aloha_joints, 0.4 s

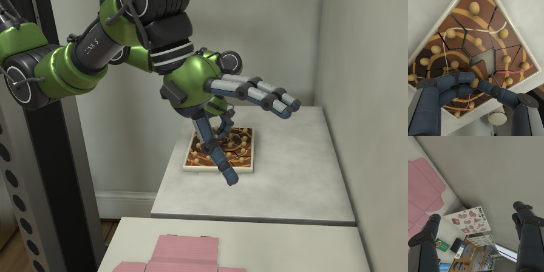R joints 1 34 92 0 -108 -1, 775 -233 417, 85 -1 -53, 53 1 85, 126, tips 0 -75 146, 12 74 147, -12 74 147. L joints 25 -9 95 28 -112 51, 349 300 55, 0 4 -100, -32 -94 -4, 5, tips 0 11 128, 12 -11 131, -12 -11 131. Torso joints 795. Base. Camera 1006 -660 687, -52 71 -47, 82 57 -4
[0.442, -0.152, 1.660, 0.487, -1.960, 0.883, 0.04, 0.000, 0.011, 0.128, 0.012, -0.011, 0.131, -0.012, -0.011, 0.131, 0.018, 0.591, 1.604, -0.006, -1.881, -0.016, 1.00, 0.000, -0.075, 0.146, 0.012, 0.074, 0.147, -0.012, 0.074, 0.147, 0.795, 0.000, 0.000, 0.000]

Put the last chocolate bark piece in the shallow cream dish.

[0.367, -0.131, 1.611, 0.474, -1.956, 0.828, 0.00, 0.000, 0.007, 0.127, 0.012, -0.006, 0.129, -0.012, -0.006, 0.129, 0.018, 0.591, 1.606, -0.006, -1.881, -0.017, 1.00, 0.000, -0.075, 0.146, 0.012, 0.074, 0.147, -0.012, 0.074, 0.147, 0.795, 0.000, 0.000, 0.000]
